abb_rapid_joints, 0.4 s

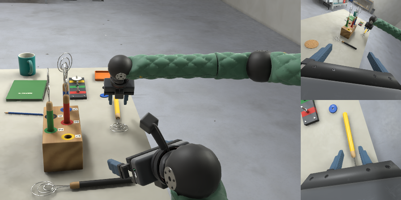R joints 78 13 -82 59 -134 89 91, 1053 -65 74, 36 -35 -86, -71 -71 0, 46. L joints -8 41 44 144 -103 77 5, 517 458 304, 83 -40 -40, -38 -92 13, 110. Torso joints 638. Camera 82 1008 750, 55 -72 -42, -78 -62 5
T_ROB_R: MoveAbsJ [77.9,12.7,-81.5,59.0,-133.5,88.7,91.2], vmax, fine, tool0;
T_ROB_R: g_MoveTo 46.0;
T_ROB_L: MoveAbsJ [-8.0,40.5,43.7,143.7,-102.9,77.3,5.1], vmax, fine, tool0;
T_ROB_L: g_MoveTo 110.0;
Set_torso [638.2];

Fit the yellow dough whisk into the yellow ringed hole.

T_ROB_R: MoveAbsJ [76.1,12.0,-82.3,56.0,-134.4,85.6,90.7], vmax, fine, tool0;
